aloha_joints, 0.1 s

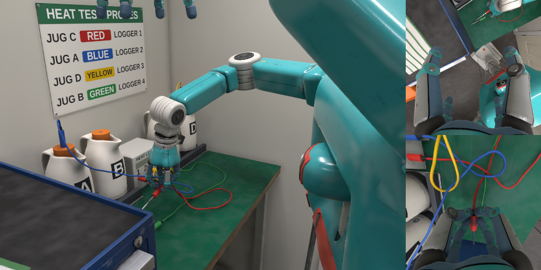R joints 77 62 -82 104 80 -74 -62, 487 -276 104, 13 -6 -99, -52 85 -12, 12, tips 0 -10 122, 11 0 122, 0 16 122, -13 0 122. L joints 145 9 -114 22 -23 115 -45, 417 -37 543, 0 0 -100, 0 -100 0, 126, tips 0 73 123, 73 0 123, 0 -73 123, -73 0 123. Torso joints 413. Base. Camera 230 468 532, 18 -92 -34, -98 -19 0
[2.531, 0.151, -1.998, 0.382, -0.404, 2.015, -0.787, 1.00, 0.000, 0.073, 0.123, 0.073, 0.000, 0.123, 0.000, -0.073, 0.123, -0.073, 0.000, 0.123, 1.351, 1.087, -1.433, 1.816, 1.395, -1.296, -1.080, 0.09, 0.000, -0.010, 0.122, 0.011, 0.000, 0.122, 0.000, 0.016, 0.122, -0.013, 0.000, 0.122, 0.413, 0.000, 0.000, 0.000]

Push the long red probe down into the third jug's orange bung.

[2.531, 0.153, -1.998, 0.384, -0.404, 2.014, -0.787, 1.00, 0.000, 0.073, 0.123, 0.073, 0.000, 0.123, 0.000, -0.073, 0.123, -0.073, 0.000, 0.123, 1.441, 1.112, -1.483, 1.792, 1.359, -1.407, -1.073, 0.00, 0.000, 0.000, 0.117, -0.001, 0.000, 0.115, 0.000, 0.002, 0.115, 0.001, 0.000, 0.115, 0.412, 0.000, 0.000, 0.000]
